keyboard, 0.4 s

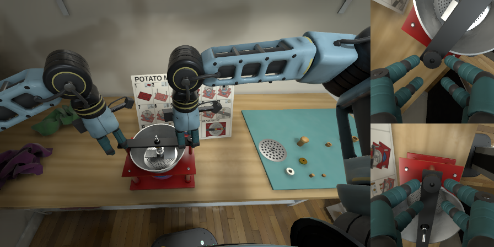R 1 360 251, 0 100 -1, 19 -1 -98, 32, tips 19 -24 130, 19 24 131, -19 22 130, -19 -22 130. L -206 359 234, 0 100 0, 62 0 -79, 33, tips 19 24 131, 19 -25 131, -19 -22 130, -19 21 130. Base. Camera 1411, 0 76 65, 100 0 0

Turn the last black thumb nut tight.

R> d11 r1 s11 q50 thumb 0 0 1 middle 0 1 1 ring 0 -1 1 L> d14 s5 q47 x1 middle 0 -1 1
